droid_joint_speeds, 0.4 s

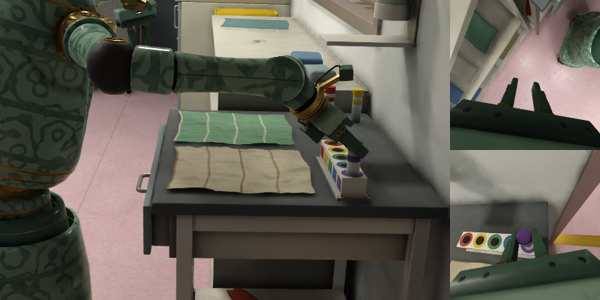R joints 102 105 -88 90 -95 44 -17, 501 -684 876, 73 -15 -67, -20 -98 0, 26. L joints 110 52 -68 137 -130 132 -53, 422 198 921, 17 0 -99, -99 0 -17, 30. Torso joints 153. Base. Camera -284 -1596 1258, 46 83 -32, 88 -48 3

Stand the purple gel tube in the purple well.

[-0.02, 0.00, -0.07, 0.00, 0.04, -0.10, 0.02, 0.78, 0.00, 0.00, 0.00, 0.00, 0.00, 0.00, 0.00, 0.73, 0.000, 0.000, 0.000, 0.000]
